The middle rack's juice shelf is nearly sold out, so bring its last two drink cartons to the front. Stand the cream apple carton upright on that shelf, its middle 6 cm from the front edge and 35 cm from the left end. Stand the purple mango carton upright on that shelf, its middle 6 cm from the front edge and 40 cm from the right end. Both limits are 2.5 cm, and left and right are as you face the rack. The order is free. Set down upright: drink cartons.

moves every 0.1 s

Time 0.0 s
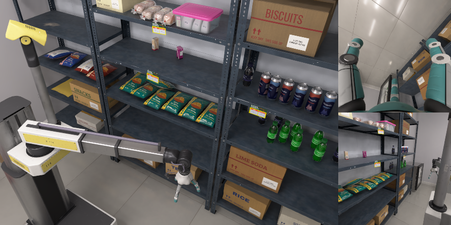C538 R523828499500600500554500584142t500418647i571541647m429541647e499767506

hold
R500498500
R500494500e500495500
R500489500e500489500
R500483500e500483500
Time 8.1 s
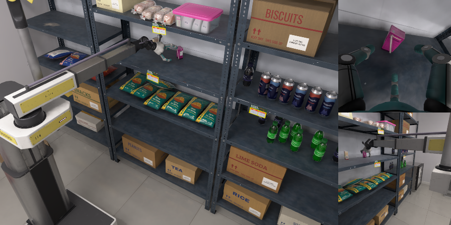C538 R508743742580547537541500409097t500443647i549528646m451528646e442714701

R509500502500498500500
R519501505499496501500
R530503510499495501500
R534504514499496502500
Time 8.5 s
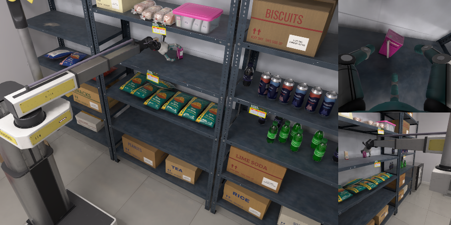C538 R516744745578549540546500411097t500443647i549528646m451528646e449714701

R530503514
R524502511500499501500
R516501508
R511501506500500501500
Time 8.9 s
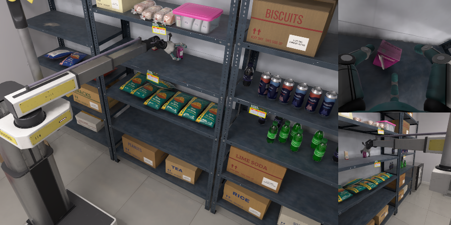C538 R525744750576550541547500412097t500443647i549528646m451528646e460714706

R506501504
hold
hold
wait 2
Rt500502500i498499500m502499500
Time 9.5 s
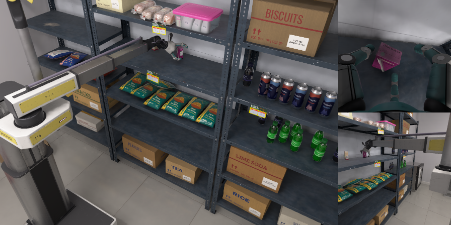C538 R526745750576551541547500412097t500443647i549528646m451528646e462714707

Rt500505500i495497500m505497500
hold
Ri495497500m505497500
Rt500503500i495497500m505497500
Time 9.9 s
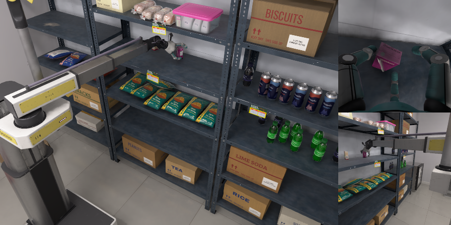C538 R526745750576551541547500412085t500448647i543525646m457525646e462714707

Rt500503500i495497500m505497500
Rt500505500i496497500m504498500
Rt500505500i496498500m504498500
Rt500500501i496498500m504498500
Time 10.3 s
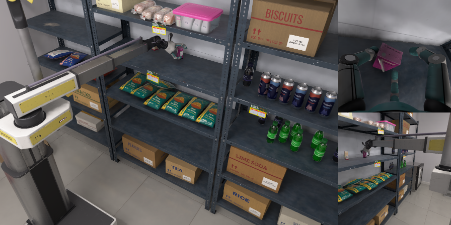C538 R526745750576551541547500412074t500453647i538522646m462522646e462714707

Rt500498500i496498500m504498500
Ri496498500m504498500
Ri496498500m504498500
Ri496498500m504498500
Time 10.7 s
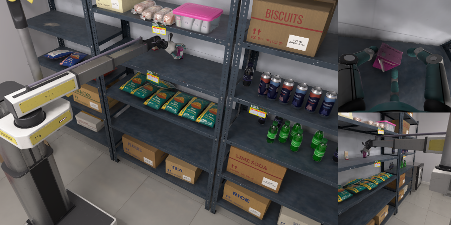C538 R526745750576551541547500412069t500450647i534520646m466520646e462714707

Ri496498500m504498500
Ri496498500m504498500
Ri496498500m504497500
Ri496498500m504497500
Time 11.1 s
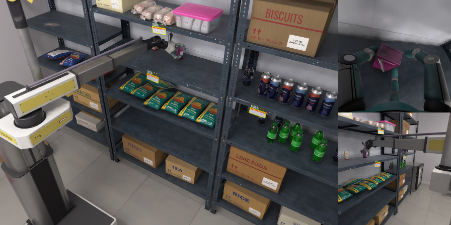C538 R526745750576551541547500412062t500450647i529517646m471517646e462714707

Ri496498500m504498500
Ri496498500m504498500
Ri496498500m504498500
Ri496498500m504498500
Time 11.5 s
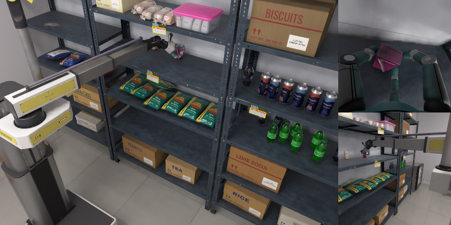C538 R526745750576551541547500412055t500450647i524515646m476514646e462714707

Ri497497500m504498500
Ri497497500m504498500
Ri496498500m504498500
Ri496498500m504498500
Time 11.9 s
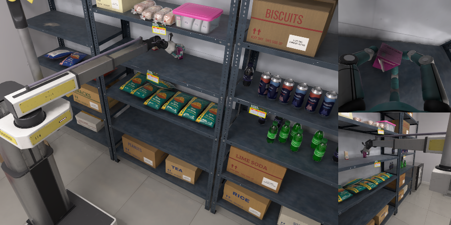C538 R526745750576551541547500412048t500450647i520512646m480512646e462714707

Ri496498500m504497500
Ri496498500m504497500
Ri496498500m504497500
Ri496498500m504497500
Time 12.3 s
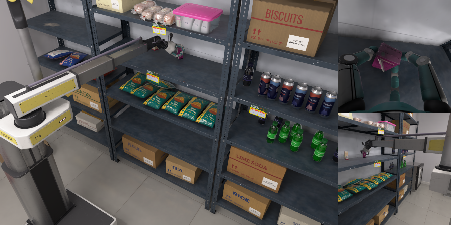C538 R526745750576551541547500412042t500450647i516509646m484510647e462714707

Ri496498500m504497500
Ri496497500m505497500
Ri496497500m505497500
Ri496497500m505496499
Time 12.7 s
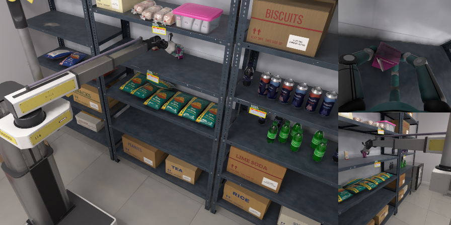C538 R526745750576551541547500412036t500449647i512507647m489508648e462714707

Ri500499500m506496499
Ri501500500m506496499
Rt500501500m505496499
Rt500502500i497498499m502497498
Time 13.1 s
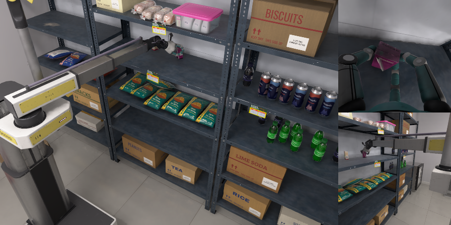C538 R526745750576551541547500412034t500448647i512507647m493506648e462714707

Rt500507500i492495496m507494495
Rt500512499i487493493m511492492
Rt500513498i488493492m513491491
Rt500514498i490493494
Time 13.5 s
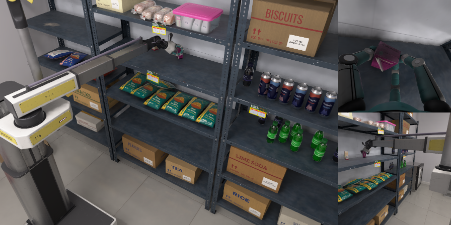C538 R526745750576551541547500412028t500450647i507505645m495505646e462714707

Rm511491492
hold
Rt500513498
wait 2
R500496497500500498500
R499491493502499495500
R498488484503497494500
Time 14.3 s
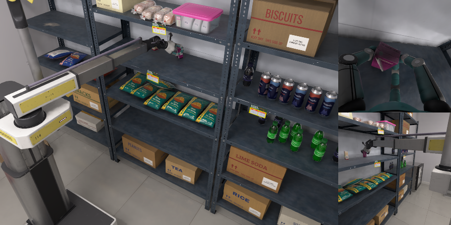C538 R526743749578547542548500412028t500450646i507505645m495505646e461714706

R497488472503494495500
R496492459502491497500i492492494m510490492
R496496449501488499500
R495498444501486500500
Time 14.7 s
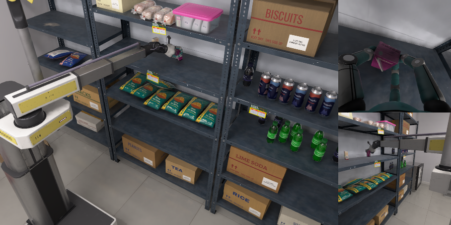C538 R524740732573543553559500419028t500449646i507504645m495505645e460714686

R495499442501486500500
R495499443500486500500
R495499444500486500500
R496500446500486500500
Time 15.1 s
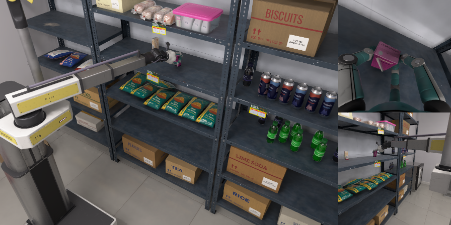C538 R522740710562543566573500432028t500449646i507504645m495504645e463714658

R496500448500486500500i492493495m509490493
R496502455499488501500
R496505462498490502500
R498508474496493502500
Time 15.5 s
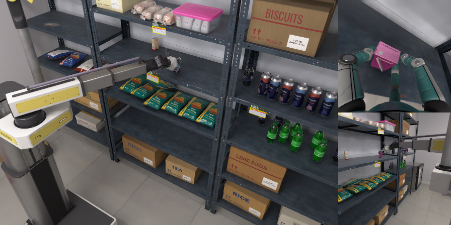C538 R520741693550545574583500444028t500449646i507504645m495504645e467714637

R499510487495497503500
R500509496495499503500
R500506500
R500503500i493492495
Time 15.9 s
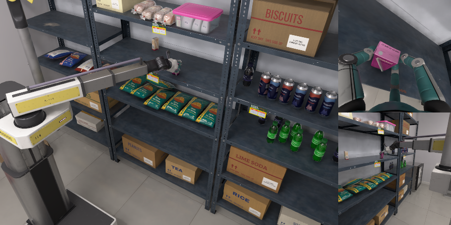C538 R520745691547550572584499445028t500449646i507504645m495504645e469714634

R499501500499500501500
R499500500
hold
hold
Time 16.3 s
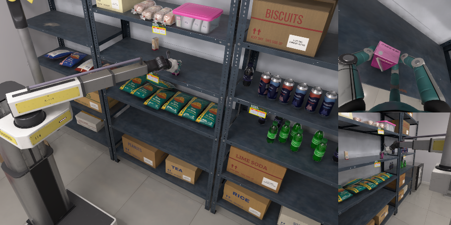C538 R520745691547551572584500445028t500449646i507504645m495504645e469714634

R501500499t500509499i495495497m506493496
Rt500503500i499498499m502498499
R502500499t500499500i501500500m499500500
hold
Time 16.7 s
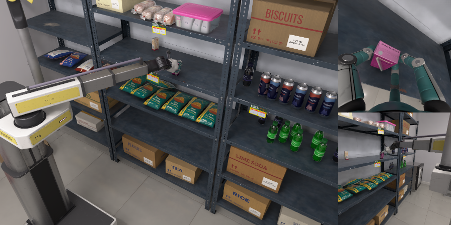C538 R520745691547551572584500445031t500447646i508505645m494505646e469714634

R502500499i501500500m499500500
R502500498t500501500i501501500m499501500
Rt500498500i503502500m497502500
R501499499t500493500i509506500m490505500
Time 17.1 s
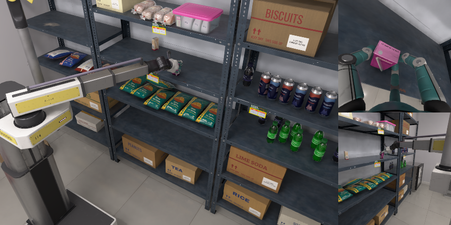C538 R521745690547551572584500446035t500445646i510506645m492506646e470714634

Rt500489500i515509501m485508500
Rt500489500i519511501m481510501
Rt500491500i521512501m480511501
Rt500491500i521512500m479511500
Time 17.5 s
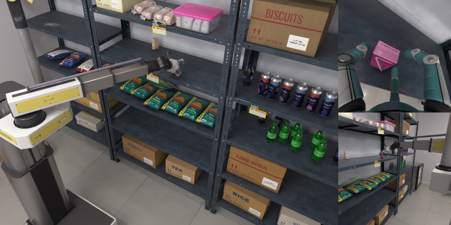C538 R521745690547551572584500445077t500432647i532519647m470518647e470714634

R498499497501500500500t500489500i520511500m480511500
R494497491502500499500t500491500i516509500m481511500
R487494484503501498500t500494500i510506500
R479491480504501497500t500498500
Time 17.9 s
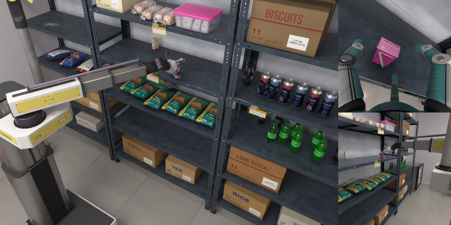C538 R518743686548548573583500445115t500421647i550529647m450529647e467714631

R471490487505502497500t500501500
R464490506504503497500t500503500
R461492526504504497500i501500500
R463494539503505498500t500503500
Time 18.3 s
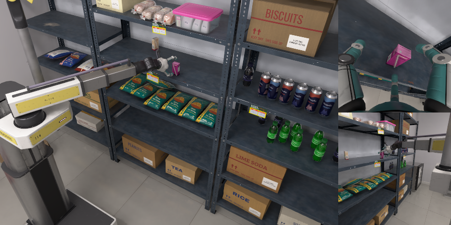C538 R504740690553542573581500441114t500424647i551530647m448530647e452714630

R467496543502505499500t500503500
R470498546501505499500t500503500
R472499548500504500500t500502500
R473501549500503500500t500502500
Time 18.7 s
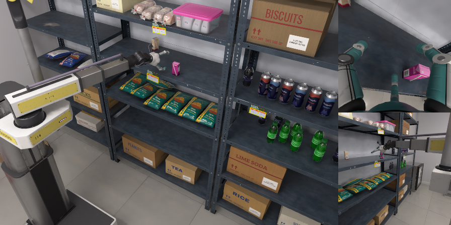C538 R492739709558541570577500436112t500427647i552530647m448530647e438714647

R475502549500503501500t500502500
R476502549499503501500t500503500
R477502550499503501500t500503500
R477502550499503501500t500503500
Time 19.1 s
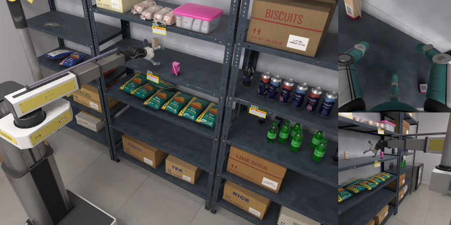C538 R483740729561542567574500433110t500431647i552530647m448530647e429714667

R477502550499503501500
R477502550499503501500t500502500
R477502550499503501500t500503500
R477502550499503501500t500503500
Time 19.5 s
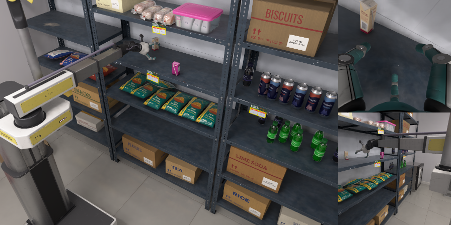C538 R474741749563544564571500430108t500434647i552530647m448530647e421714687

R477502550499503501500t500503500
R477502550499503501500t500503500
R478502547499503501500t500503500
R481502540t500503500
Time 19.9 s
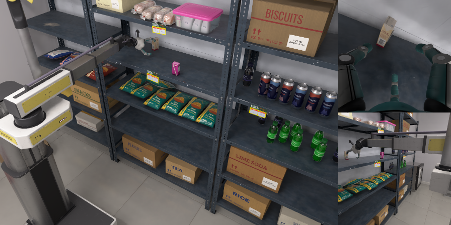C538 R465742769565546561568500427105t500438647i552530647m448530647e413714707

R485501531500502501500t500503500
R490501521
R494500513
R497500506
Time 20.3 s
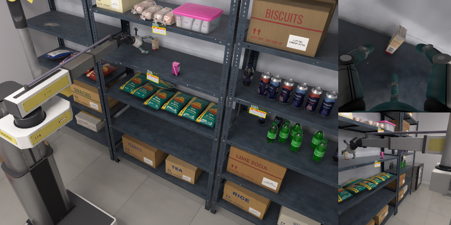C538 R462742777566546560567500426104t500440647i552530647m448530647e409714718

R499500501500500500500
hold
hold
R507502505499499501500i499500500
R515504511498499502500t500504500i496498500m503498500
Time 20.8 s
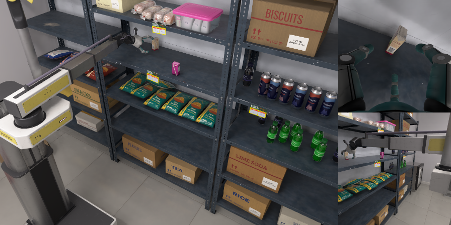C538 R462742777565547560567500426104t500440647i552530647m448530647e410714718

R524506519497499502500t500507500i493496500m506496500
R528507523497499502500t500510500i491495500m509495500
R527505523498499502500t500509500i491495500m510494500
R521503519t500506500i491494500m510494500
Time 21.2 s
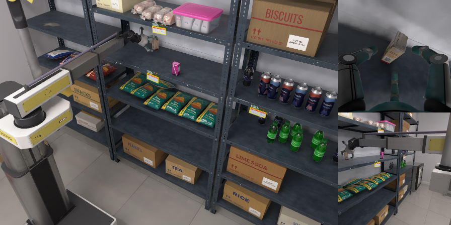C538 R472745785563551559568500427083t500450647i543525647m457525647e421714728

R513501512500500501500t500504500i491494500m510494500
R507500507t500506500i496497500m504498500
R504500503i496498500m504498500
Rt500505500
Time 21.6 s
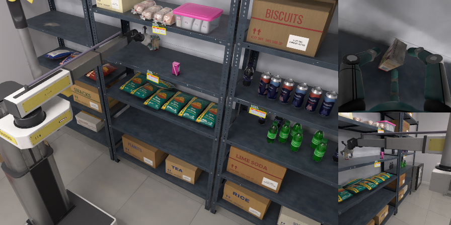C538 R476745789562552559568500427067t500457647i535520647m465520647e425714732

Rt500501500m501499500
Rt500505499i494497498m506496498
Rt500502500i499500500m501499500
Rt500504500i498499500m503499500
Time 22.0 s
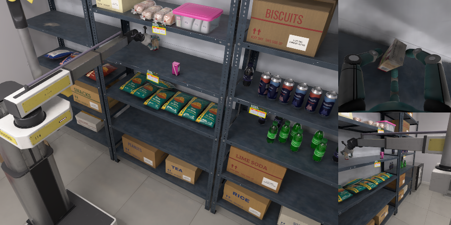C538 R476745789562552559568500427058t500461646i531518646m469518646e425714732

Rt500504501i497498501m504498501
Rt500505500m504498500
Rt500505500i496498500m504497500
Rt500506500i495497500m505497500
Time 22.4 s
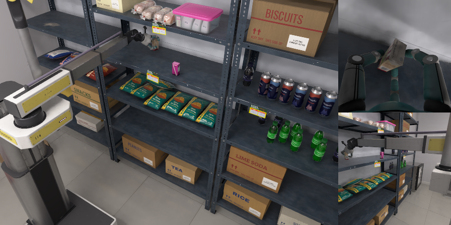C538 R476745789562552559568500427050t500466647i528516647m472516647e425714732

Rt500505500i495497500
Rt500505500i495497500m505498500
Rt500500499i495497500m505497500
Ri495497500m500499500
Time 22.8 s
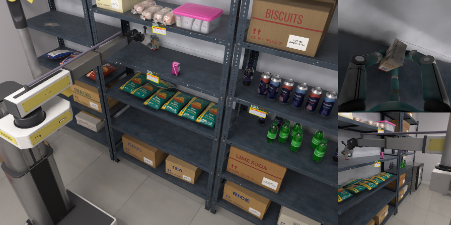C538 R476745789562552559568500427041t500470647i523514647m477514647e425714732

Ri495496499
Rt500503499i497498498m504497498
Rt500508498i494495496m510494496
Rt500513497i490493495m514492495
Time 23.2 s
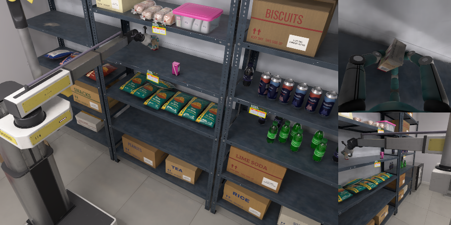C538 R477745789562552559568500427036t500469646i519512646m480512646e425714732

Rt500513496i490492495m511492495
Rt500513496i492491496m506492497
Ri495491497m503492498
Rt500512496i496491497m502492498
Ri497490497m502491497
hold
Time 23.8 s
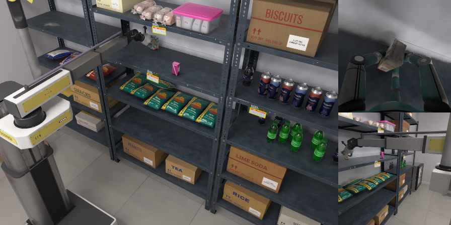C538 R476745789562552559568500427029t500469647i515512645m485511645e425714732

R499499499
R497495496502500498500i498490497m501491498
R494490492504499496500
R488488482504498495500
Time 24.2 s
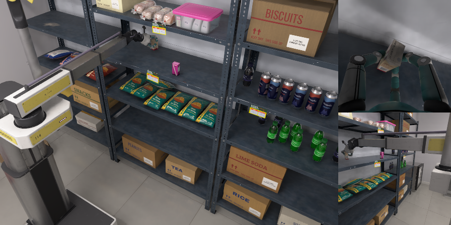C538 R475743787564548561569500428029t500469647i515510644m485510645e423714729

R483489471504496496500i500490498m500491498
R477493461502494498500
R473496454501493499500i493494496m508494495
R470499451500492500500
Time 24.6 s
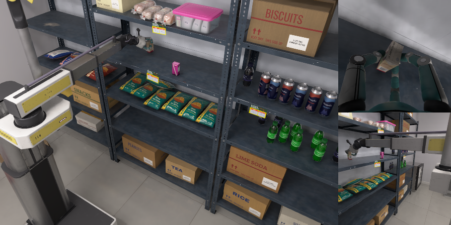C538 R465741772560544567575500433029t500468647i514510644m485511644e416714712

R470499450500492500500
R470500451500492500500
R470500452500492500500i496494498m506492497
R471500454500492500500
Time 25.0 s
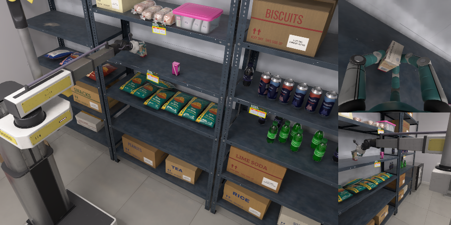C538 R453741753552544573582500442028t500469647i512511644m486512644e408714689

R474501457500493501500
R478503463499494501500i497493497m505491496
R482506471497495502500
R489509482495497503500
